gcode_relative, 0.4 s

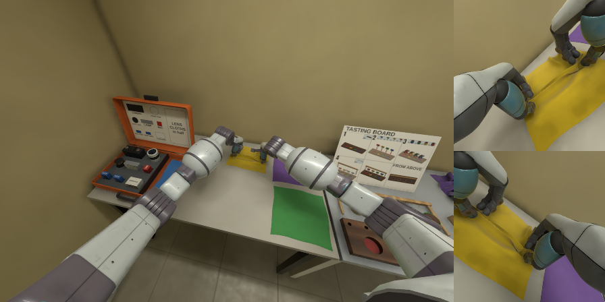R 749 -285 819, 1 -1 -100, 97 -26 1, 12, tips 22 45 152, 30 75 154, 6 79 154. L 820 -128 819, 1 1 -100, -83 56 0, 10, tips 22 -44 151, 29 -76 153, 6 -74 153. Base. Head -5 45. Camera 141 -7 1524, 70 -6 -71, -9 -100 0

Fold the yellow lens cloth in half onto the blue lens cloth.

T1 G91 G1 X-0.5 Y0.1 Z0.2 A0.0 B0.0 C0.0 S0.0
T1 M100 (thumb) 1.6 18.9 -5.7
T1 M100 (index) 0.0 -12.1 -4.1
T1 M100 (middle) -0.1 -7.5 -2.1
T2 G91 G1 X-0.2 Y-0.7 Z0.3 A0.0 B0.0 C0.0 S0.0
T2 M100 (thumb) 1.7 -19.5 -5.2
T2 M100 (index) -0.1 12.6 -3.0
T2 M100 (middle) 0.0 7.0 -2.0
